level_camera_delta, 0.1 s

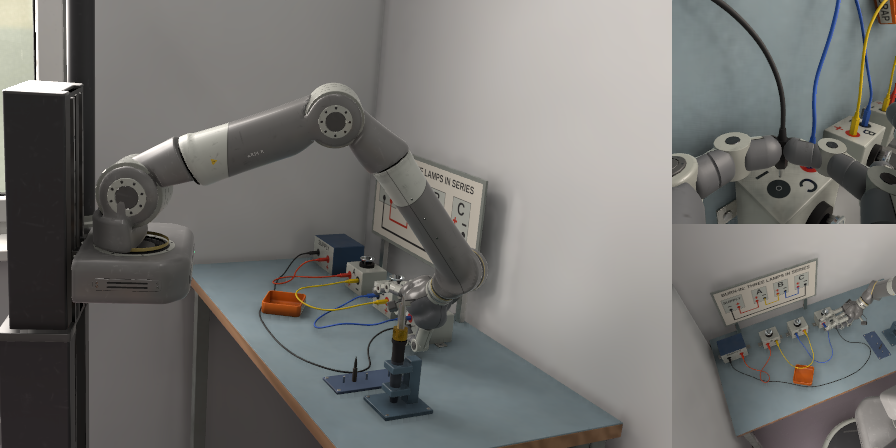R 193 647 1681, -30 70 65, -29 -72 63, 1, tips 0 -14 158, 30 95 176, 0 10 161, -30 94 176. Camera 1487, 2 24 97, 100 -7 0

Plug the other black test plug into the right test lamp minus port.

R507500503500500500499t500517489i500501500m500471478r500500500
